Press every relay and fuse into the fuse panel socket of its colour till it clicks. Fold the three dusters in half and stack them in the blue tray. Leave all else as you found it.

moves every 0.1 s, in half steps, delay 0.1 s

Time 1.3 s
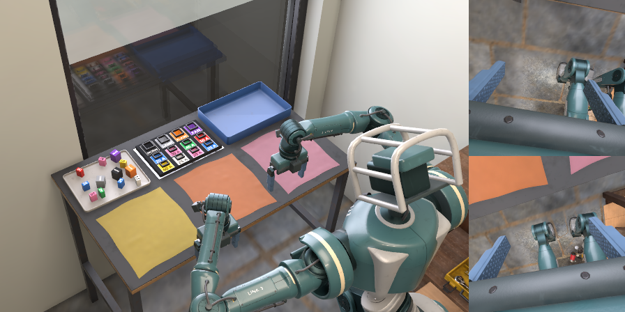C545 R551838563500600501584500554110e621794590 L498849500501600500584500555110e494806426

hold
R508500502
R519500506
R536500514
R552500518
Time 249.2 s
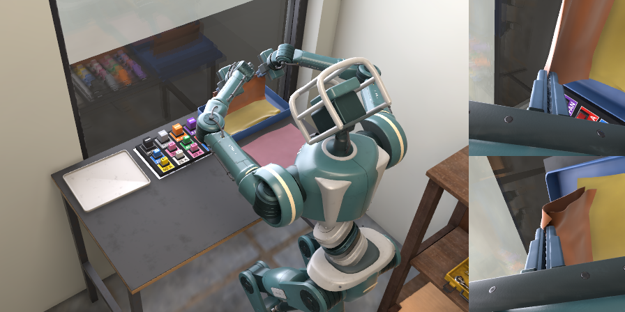C545 R532837709462578550548563439002e626804663 L494838680462578550548563439002e490797582

R475482532513500509500 L475482532512500511500
R478492531511500508500 L476492530511500508500
R482500526509500509500 L480500525510500507500
R486504520507500507500 L486504520508500506500
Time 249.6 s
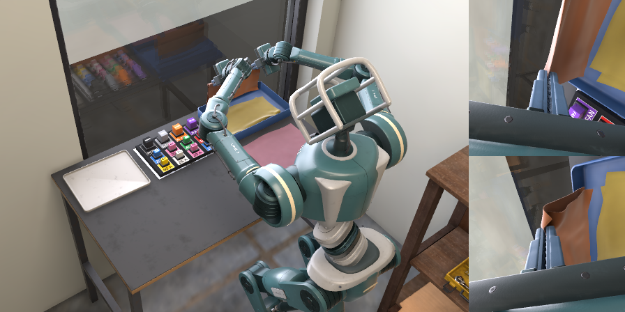C545 R527833715457570557543571445002e623804663 L489834687457570556543571444002e492797584

R491506513 L491504513
R495504507 L494502505
R496502502502500501500 L496502502502500501500
hold
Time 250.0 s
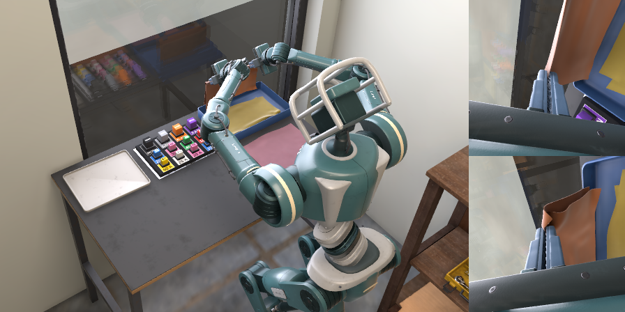C545 R525834719455567559541574447002e621805663 L487835690455567559541574447002e493798584

L500500500
hold
hold
hold
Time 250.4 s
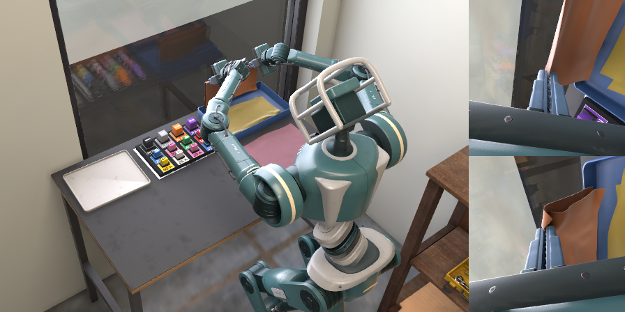C545 R524834719454567559541575447002e621805663 L487835690455567559541574447002e493799584

L502498501
hold
hold
hold
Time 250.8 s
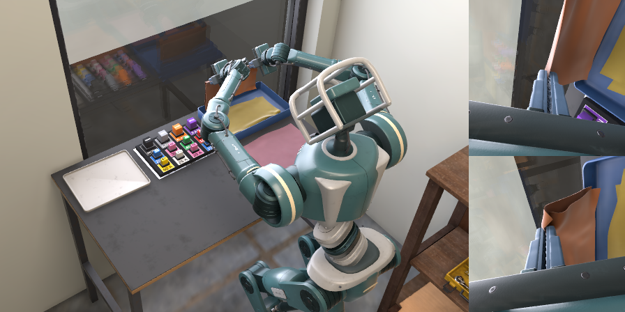C545 R524834719454567559541574447002e621805663 L487835690455567559541574447002e493799585

hold
hold
hold
hold
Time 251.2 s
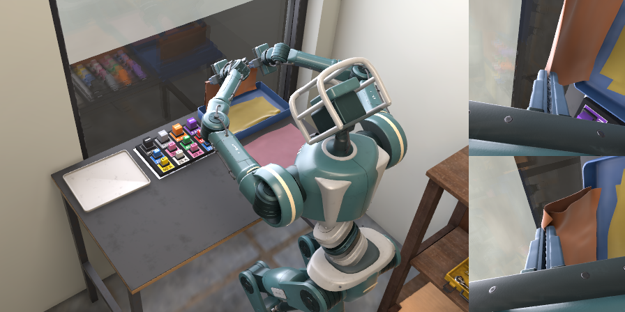C545 R524834719454567559541574447002e621805663 L487834690455567559541574447002e493799585

hold
hold
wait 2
R500504500 L500506500
R502508501e500496500 L499510502e500504500
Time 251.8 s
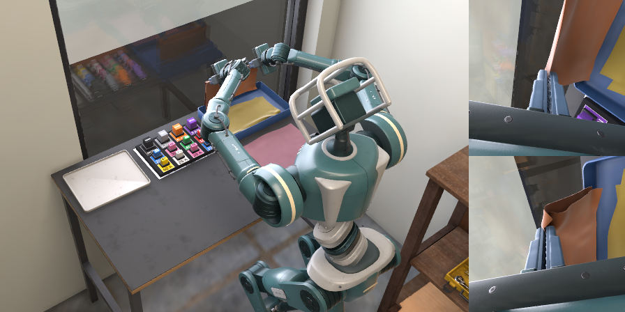C545 R524834719454567559541574447002e621805663 L487835690455567559541574447002e493799585

R500516503 L499518502500498500500e503504502
R500520503 L500522503
R500528503 L500528503
R500530503 L502530501
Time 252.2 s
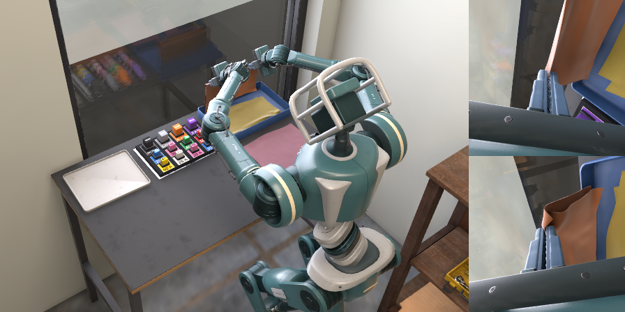C545 R524837719454567559541574447002e621806663 L487838690454567559541574447002e494800585

R505530496500500497500 L502530497498500499500
R510526490498500496500 L507526490
R514520483493500495500 L513520482495500497500
R519516479492500494500 L518514478493500495500
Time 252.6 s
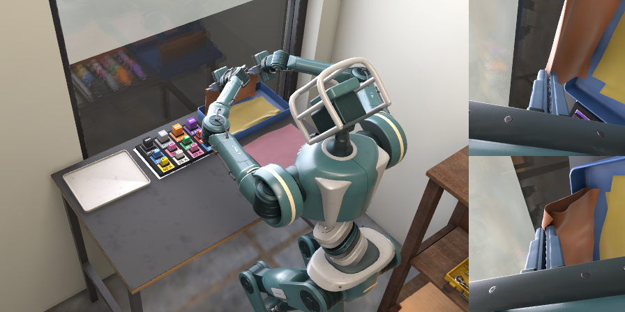C545 R525843718455568558542574447002e622808663 L488844690455568558542574447002e493802585

R520512475492500494500 L520510475492500494500
R521510473492500494500 L518512474492500494500
R520512475492500494500 L518512474493500493500
R519512477492500494500 L519514477493500493500
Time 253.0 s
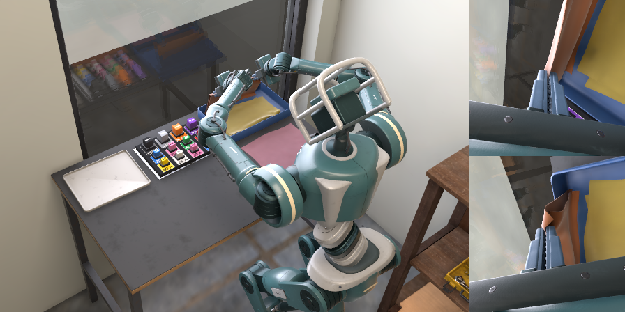C545 R529846713458573554545569443002e626808664 L492847685458572555544569443002e491803583

R517514476491500491500 L517514476490500493500
R518514478491500491500 L519514477490500493500
R516514477490500493500 L516514477490498493500
R518514478490500493500 L518514478490500493500
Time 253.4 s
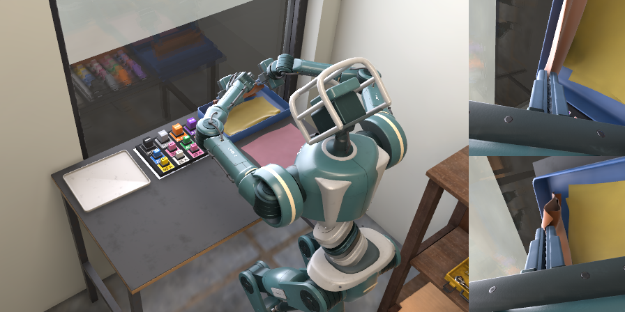C545 R533848708462578550548563439002e628808664 L496849680462578550548563439002e489803582

R515516479492500494500 L515516479490500493500
R515518479492500494500 L515516479490500493500e497500498
R517518480490500493500 L515518482490500493500e500496500
R515518482491500491500 L515518482490500493500e500500500
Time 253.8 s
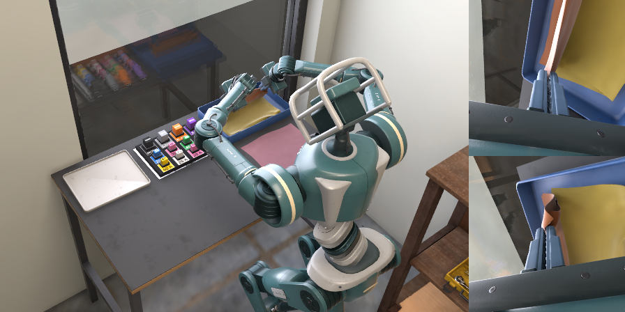C545 R537852704465582545551557435002e630808664 L499853675465583545551556435002e488804582

R515520482491500491500 L515520482490500493500
R514518480490500493500 L514518480490500493500
R514518480490500493500 L514518480490500493500
R514518480490500493500 L515520482491500491500
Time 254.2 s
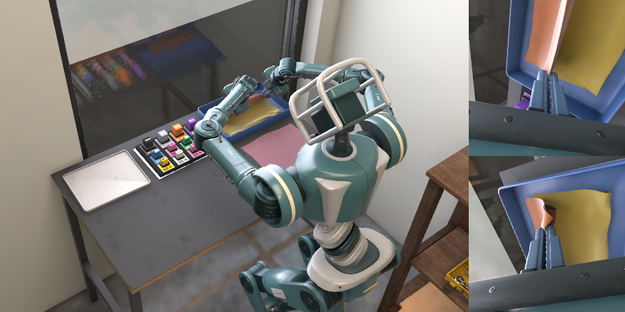C545 R540856700470587539553550432002e631809663 L502856671470587539553549431002e488805581

R513520482490500493500 L514520483493500493500
R513520482490500493500 L514520483492500494500
R513520485490500493500 L513520482490500493500
R513520485491500491500 L513520482490500493500
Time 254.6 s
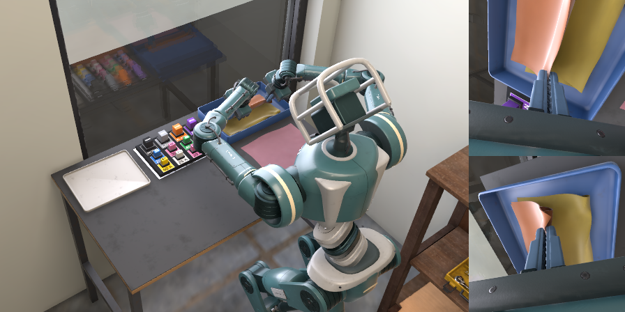C545 R543860696474591533556542428002e631810663 L505860667474590534556543429002e487807581

R513520485491500491500 L512520484490500493500
R512520484492500494500 L513520485490500493500
R512520484490500493500 L513520485490500493500
R512518484490500493500 L513518485490500493500
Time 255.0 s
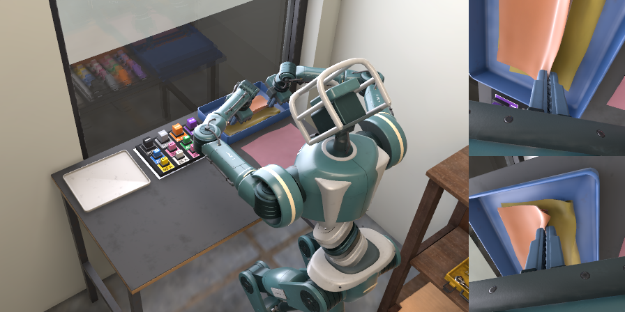C545 R545864693479594528558535426002e631811663 L508865664479594527558535426002e488809581

R510514485492500494500 L510516485493500493500
R509512487493500495500 L509512487495500494500
R507510490495500497500 L507510490495500497500
R505508493495500497500 L505506493495500497500
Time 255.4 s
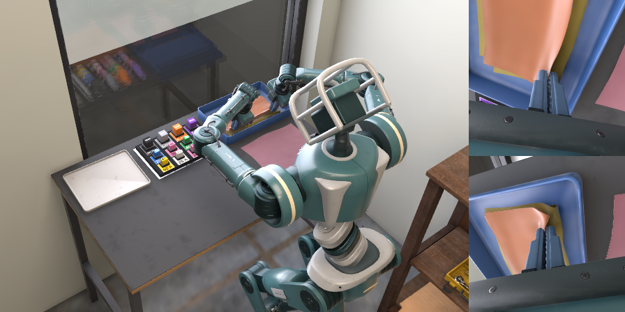C545 R548867690483596522559528424002e631812663 L510868661483596522559528424002e487811581

L502504497
hold
hold
hold
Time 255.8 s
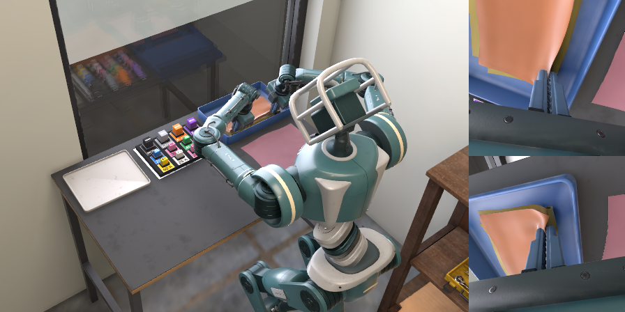C545 R548868689484597520559526424002e631812663 L511869660485597520560526424002e487811581

R500500500500500500522 L500500500500500500522
hold
hold
hold
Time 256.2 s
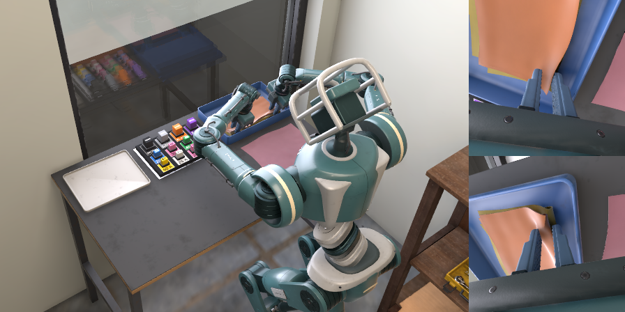C545 R548868689484597520559526424022e631812663 L511869660485597520560526424020e487811581

hold
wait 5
R501494498 L501494498
R502488497 L502488497
R503480495 L503480495
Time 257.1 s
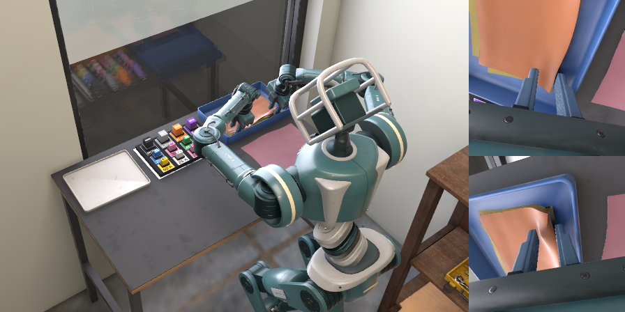C545 R548867689484597520559526424024e631812663 L511868660485597520560526424024e487811581

R505474493e504482501 L506474495
R509466491498500499500 L507466493497500500500
R510464490497500498500 L507464490496500499500
R511464488495500497500 L509464487495502497500
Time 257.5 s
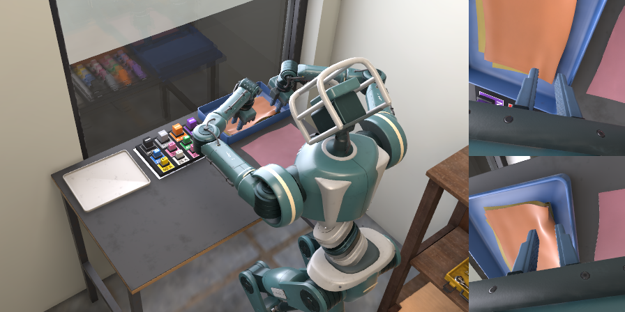C545 R550861687485597520559525423024e633809663 L512862659485597519560525424024e487808581

R509464487493500495500 L510462485495502497500
R510462485495500494500 L512462484493500495500
R512464484495500494500 L513464485492500494500
R510468485493500495500 L510468485492500494500
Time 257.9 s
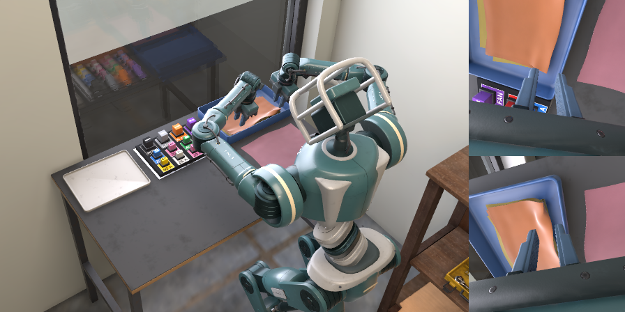C545 R552854684488598516560520423024e633806663 L515854655488598516560520422024e487805580

R509472487493500495500 L509472487493500495500e503478502
R507480490493500495500 L509480491495500497500e501482498
R505486493 L505486493
L502494497498500499500
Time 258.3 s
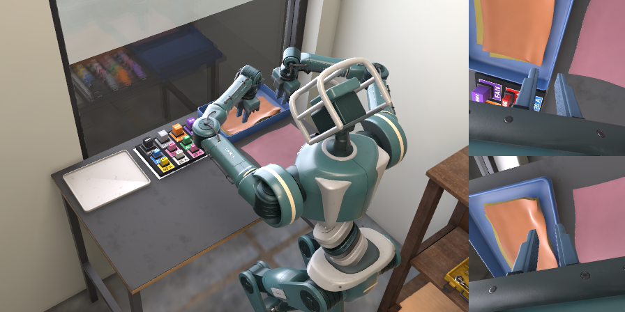C545 R554849682491599512561515422024e633803663 L517849653491599512560515422024e487801580

R501498498
R500500500
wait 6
R506500492498500499500 L506502492498500499500
R514500480497500498505 L513502482497500498505
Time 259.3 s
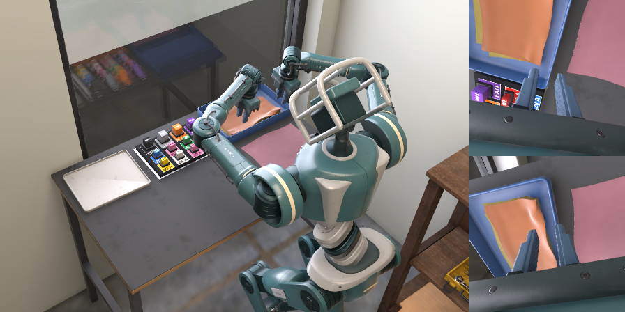C545 R554848682491599512560514422024e633803663 L517849653491599511560514422024e487801580

R525502468495502497500 L520502468497500498500
R529502459495502497506 L527502458495500497506
R536504449493502495500 L534504448493502495500
R540504443492500494504 L539504444492502494505
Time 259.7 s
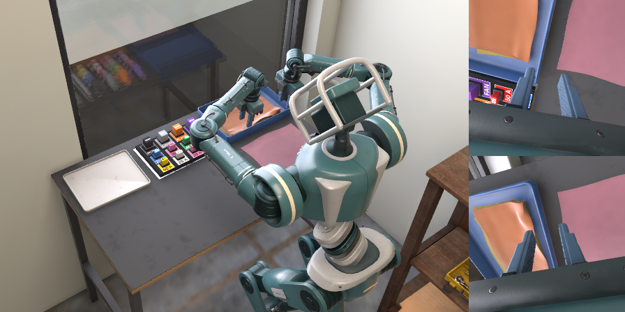C545 R558848676493599509560511421035e637803663 L521849647493599509561511421034e485802579

R544504441490500493500 L542504441492502494500
R544504441492502494504 L542504441492502494503
R544510441493502495500 L539510442492500494500
R542516441493502495500e536500491 L540516443493500495500e492508494
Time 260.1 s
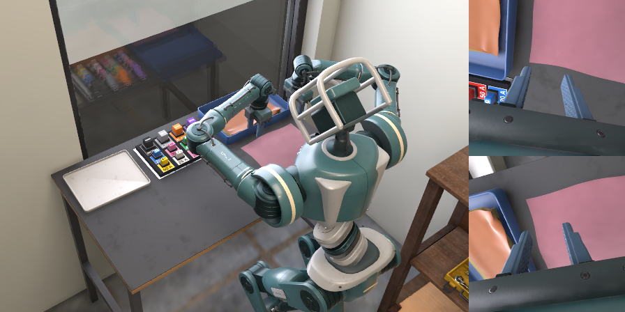C545 R567849664497600503560504420043e644804662 L529850635497600504560505420042e482804576

R540524443 L541522446495500497500e492510494
R540526447497500498500e531510490 L537526448e495514497
R535530454e529516491 L532528454e495514497
R529530462 L527528462
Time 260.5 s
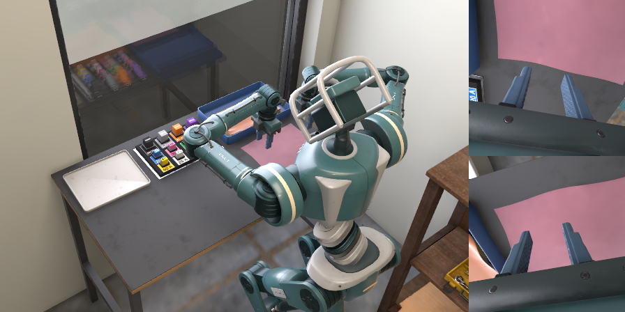C545 R576853652499600501559501419043e651804660 L538854623500600501560501420042e481806575

R521520471 L521518473
R515514479 L517516480
R507508490 L510508490
hold
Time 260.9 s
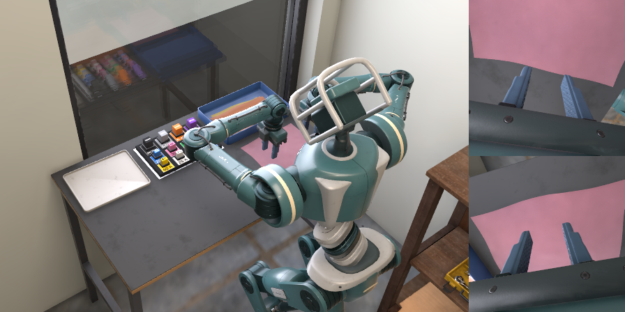C545 R581858645500600500559500420043e655807659 L543858617500600500560500420042e481808575

L500500500
R500500500
hold
R500504500 L500504500
R500510500 L500510500
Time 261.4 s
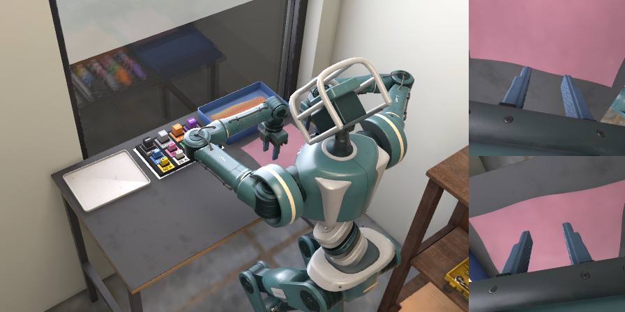C545 R581859645500600500559500420043e656807659 L543859617500600500560500420042e481809575

R502518501 L500518500
R502522501501498498500 L501522498
R500526503 L503528500498498499500
R499530502500498500500 L503532500
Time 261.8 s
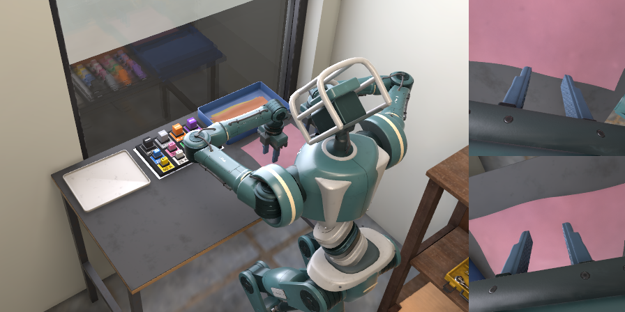C545 R581862645500600500560500420043e656808658 L543863616500600500560500420042e481811575

R499532502 L503532500
R502532501500498500500 L504530498500498500500
R502528501 L502530497
R500524500500498500500 L501526498
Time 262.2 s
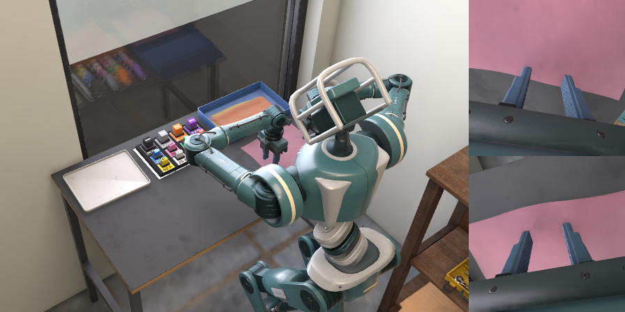C545 R581869645501600500561500421043e656811658 L544869616500600499561499421042e481814575

R500518500 L500518500501498498500
R500512500500498500500 L500512500
R502506501 L501508498
R500502500
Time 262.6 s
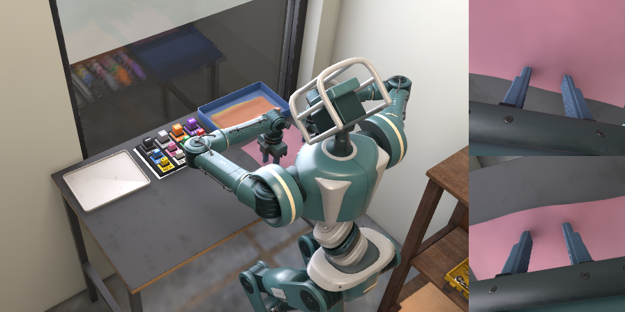C545 R581872645500600500562500422043e656812658 L544873616501600500562499422042e481817574

hold
hold
R500502500
R500504500 L500502500
R500506500 L499506502
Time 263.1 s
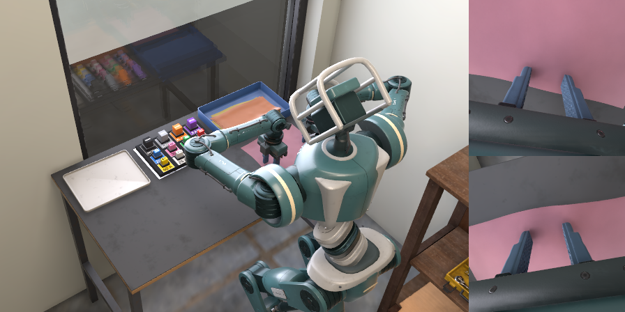C545 R581873646500600500562500422043e656813658 L544873616501600500562499421042e481817574

R500506500 L500508500
R500506500 L500506500
R500506500 L500506500
R500506500 L500506500
L500506500
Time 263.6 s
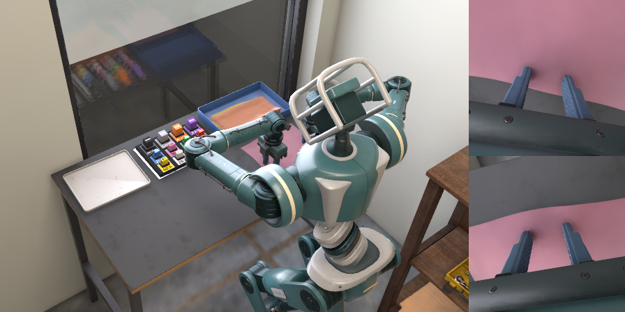C545 R581874645500600500562500422043e655813658 L544874616501600500562499421043e481818574

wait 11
R500506500500500500495 L500506500500500500496
hold
hold
hold
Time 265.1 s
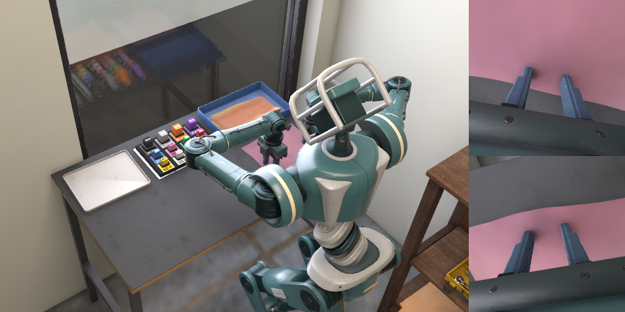C545 R581874645501600501562500422039e655813658 L544874616501600500562499421039e481818574

R500506500500500500495 L500506500498500499494
hold
L500504500
L500506500
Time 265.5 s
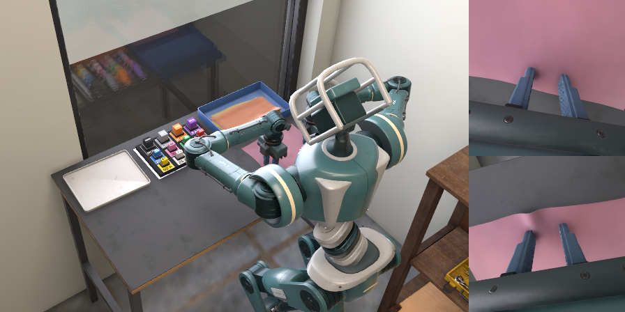C545 R581874645501600501562500422034e655813658 L544874616501600499562499421034e481818574

R499504502499500502495 L500506500500500500496
hold
R502506501
hold
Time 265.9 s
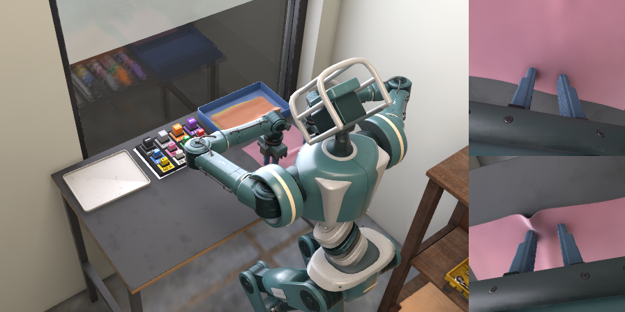C545 R581874645500600500562500422030e656813658 L544874616501600500562499421030e481818574

R502506501500500500495 L500506500500500500495
hold
hold
hold
R499506502500500500495 L500506500498500499495
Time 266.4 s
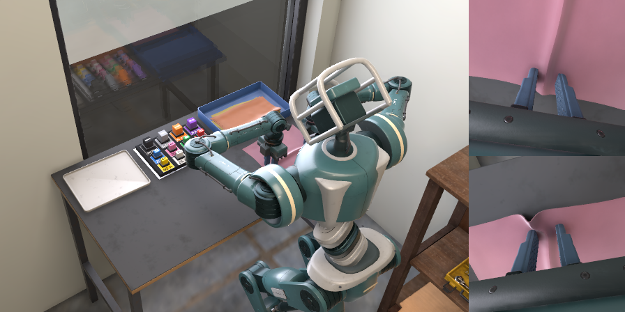C545 R581874645500600500562500422026e656813658 L544874616501600500562499421025e481818574

hold
hold
hold
R500504503500500500495 L500506500500500500495
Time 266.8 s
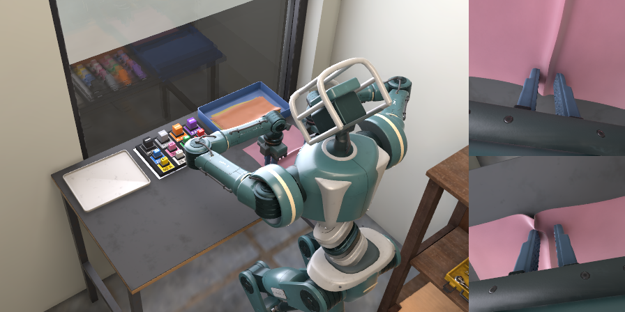C545 R581874645500600500562500422021e656813658 L544874616501600499562499421021e481818574

hold
R502506501
hold
R500506500500500500495 L500506500498500499495
hold
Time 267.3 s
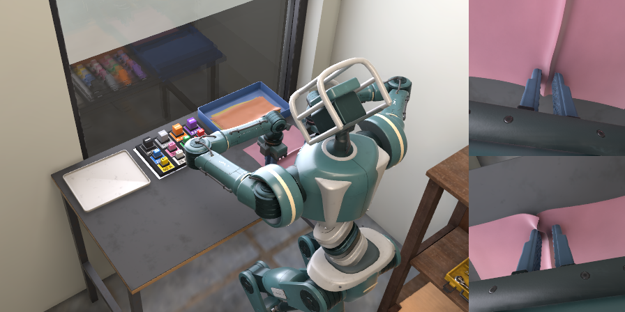C545 R581874645500600500562500422017e656813658 L544874616501600500562499421017e481818574

hold
L500506500500500500500
R502506501500500500496 L500506500500500500497
L500506500500500500505
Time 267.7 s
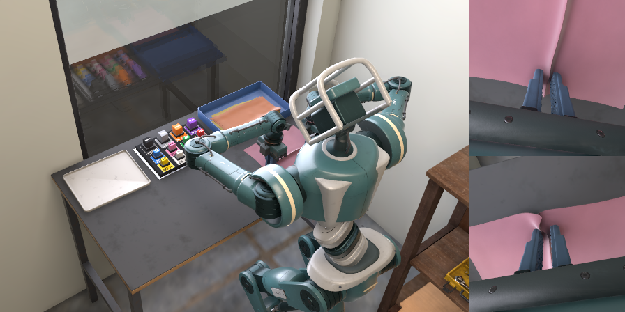C545 R581874645500600500562500422008e656813658 L544874616501600500562499421009e481818574

R502506501 L501506498500500500490
hold
R502506501498500499497 L500506500498500499505
hold
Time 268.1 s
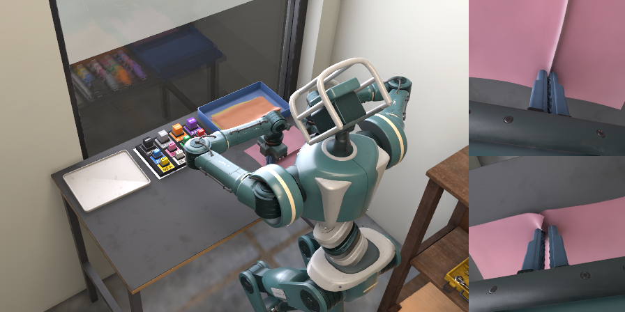C545 R581874645500600500562500422004e656813658 L544874616501600500562500421002e481818574

R502506501500500500505
hold
R502506501500500500495 L500506500500500500495
hold
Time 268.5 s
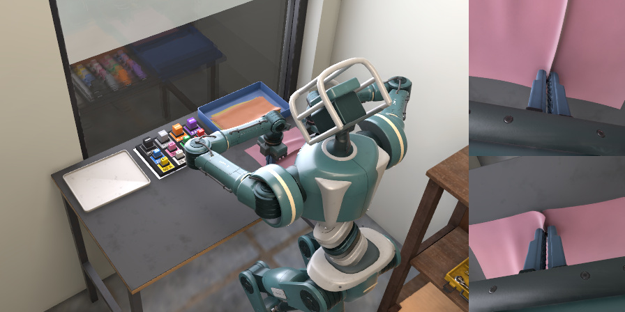C545 R581874645500600500562500422004e656813658 L544874616501600500562499421003e481818574

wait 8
R502498501 L500500500
R502490501 L500492500
R502478501 L498478499
R500466500 L498466499
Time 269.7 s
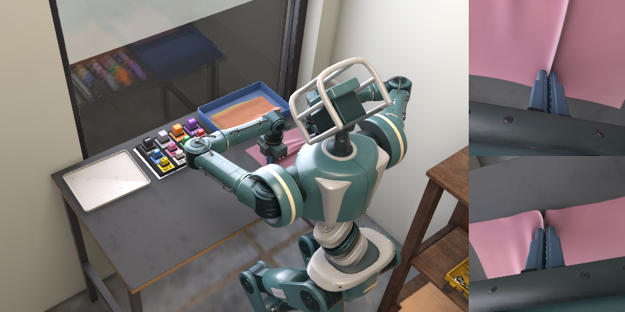C545 R581873645500600500562500422002e656813658 L544874616501600499562499421002e481818574

R500458500 L500456497
R500452500 L501452498
R500450500 L500450500
R499450502 L500450500
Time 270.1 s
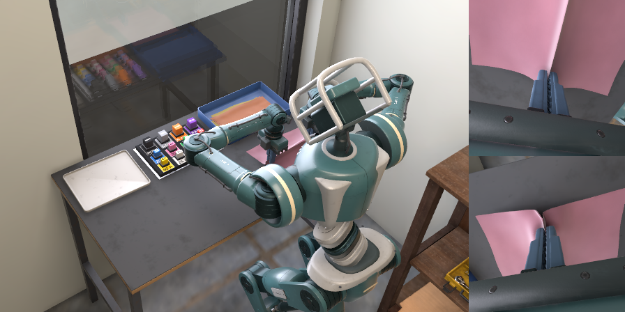C545 R581864645500600500562500422002e656810658 L544865616501600500562499421002e481813575

R500452500 L500450500
R500450500 L500450500
R500450500 L500450500
R500450500 L500452500
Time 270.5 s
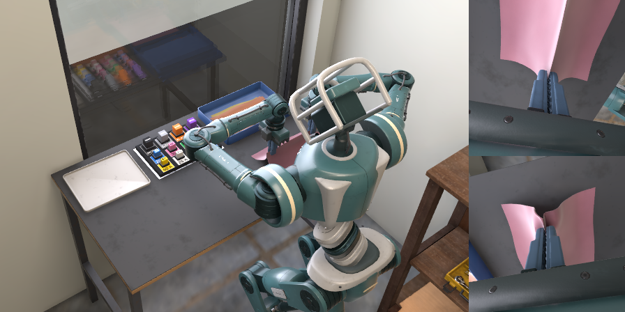C545 R581854645500600500562500422002e656806659 L544855616501600500562499422002e481808575

R499452502 L500450500e503468502
R499452502 L500450500e503454500
R499450502 L499450502e503442495
R498452503e490482500 L496454502499500502500e503454495
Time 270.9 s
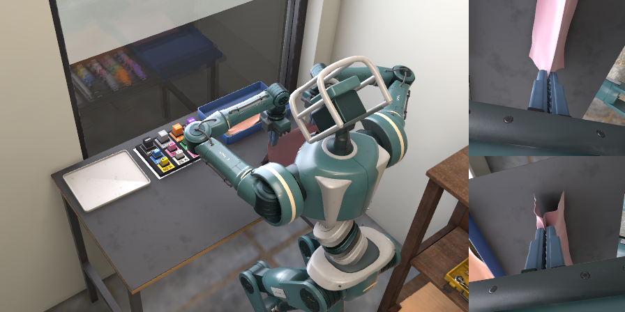C545 R581843646500600500562500422002e654802659 L544844616501600500562499422002e482801576

R493452510502500501500 L491452509503500502500e505464496
R488454516505500503500 L488454516505502503500e506472499
R483462524507500505500 L483462524505502506500e506460495
R477468533508502506500 L478468531507500507500e506456492
